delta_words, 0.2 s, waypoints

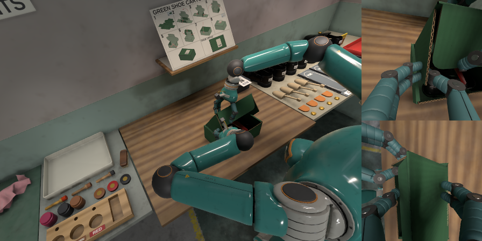R 129 624 646, -21 96 -17, -54 4 84, 76, tips 0 -50 146, 12 44 147, -12 44 146. L 102 662 574, -21 62 76, 92 -14 37, 0, tips 0 9 145, 12 -5 146, -12 -6 146. Base. Camera 824, -10 70 71, 99 14 0

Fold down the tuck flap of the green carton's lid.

R right 23 up 2 away 9 tipnear 4 tipright 3 close 16t500506500i500500500m500500500 L down 1 near 1 tipaway 0t500475484i500516492m500518491 B500500500
